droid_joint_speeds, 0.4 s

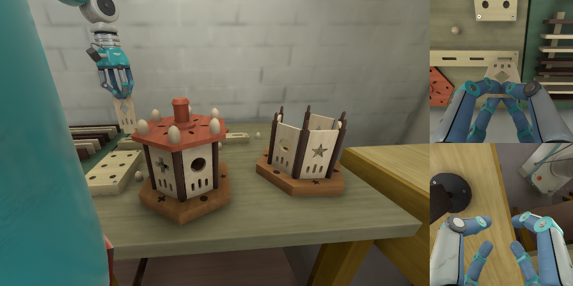R joints 81 74 -59 117 103 -97 -25, 421 -284 235, -1 -1 -100, 5 100 -1, 39, tips 0 -26 123, 26 0 123, 0 26 123, -26 0 123. L joints 57 127 -83 100 116 -65 -8, 259 664 175, 1 0 -100, -98 -19 -1, 5, tips 0 9 122, 10 0 122, 0 -9 122, -9 0 122. Torso joints 427. Base. Head 52 24. Camera 155 72 254, 56 72 -42, 78 -62 -2

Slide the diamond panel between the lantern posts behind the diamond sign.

[0.00, 0.00, 0.00, 0.00, 0.00, 0.00, 0.00, 0.69, 0.000, 0.000, 0.000, 0.000, 0.000, 0.000, 0.000, 0.000, 0.000, 0.000, 0.000, 0.000, 0.14, -0.18, 0.53, 0.18, -0.14, -0.46, 0.60, 1.00, 0.000, 0.000, 0.000, 0.000, 0.000, 0.000, 0.000, 0.000, 0.000, 0.000, 0.000, 0.000, 0.000, 0.000, 0.000, 0.000, 0.00, 0.00]
